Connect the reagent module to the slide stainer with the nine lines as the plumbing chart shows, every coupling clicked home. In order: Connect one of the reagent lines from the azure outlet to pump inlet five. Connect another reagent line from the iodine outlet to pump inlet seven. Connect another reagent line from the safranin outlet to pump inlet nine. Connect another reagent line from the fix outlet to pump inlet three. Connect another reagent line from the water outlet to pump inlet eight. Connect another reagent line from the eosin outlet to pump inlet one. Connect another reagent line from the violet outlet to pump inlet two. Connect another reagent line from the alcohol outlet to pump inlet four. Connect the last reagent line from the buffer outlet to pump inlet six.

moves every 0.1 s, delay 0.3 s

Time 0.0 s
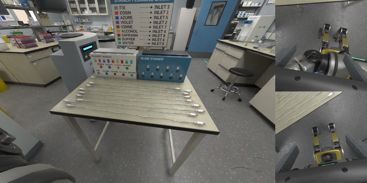C537 R536494297500600500591500458110e564463235 L469496284500600500591500459110e407474267 E525536

hold
B500500503
B500500512
B500500525
B500500537
R499500500 L499500500 B500500547
B500500556
B500500564
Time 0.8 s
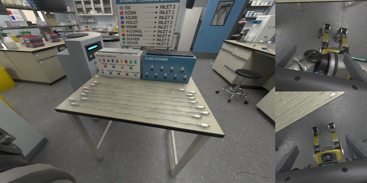C537 R536494297500600500591500458110e564463234 L469496284500600500591500459110e408474269 E525536

B500500570
R499500500 B500500574
B500500576
B500500576
B500500574
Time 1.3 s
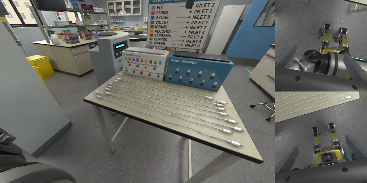C537 R535494297500600500591500458110e564463233 L469496284500600500591500459110e408474270 E525536

B500500569
B500500563
B500500556
R501500500 B500500547
B500500536
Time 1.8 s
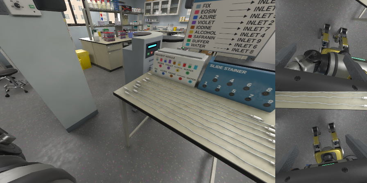C537 R535494297500600500591500458110e564463233 L469496284500600500591500459110e408474269 E525536

B500500525
B500500513
R501500500 L501500500 B505500503
B516500499
B532500499
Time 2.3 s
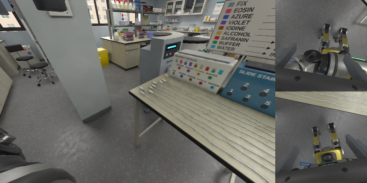C537 R535494297500600500591500458110e564463235 L469496284500600500591500458110e407474268 E525536

B545500500
B554500500
B556500500
B553500500
B544500500
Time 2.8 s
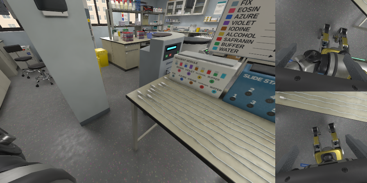C537 R536494297500600500591500458110e563463232 L469496284500600500591500458110e406474265 E525536

B532500500
B516500500
B504500495
B498500483
B498500467
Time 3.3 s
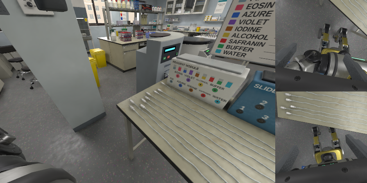C537 R536494297500600500591500458110e563463234 L469497284500600500591500459110e406474266 E525536

B500500453
R502500500 B501500442
B501500434
L501500500 B500500431
B500500432
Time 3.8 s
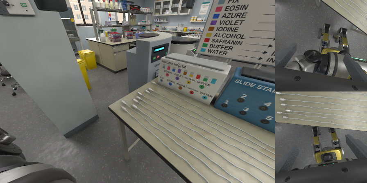C537 R536494297500600500591500458110e564463236 L469496284500600500591500458110e406474265 E525536

L500500500 B500500438
B500500447
B500500460
R499500500 B500500475
L499500500
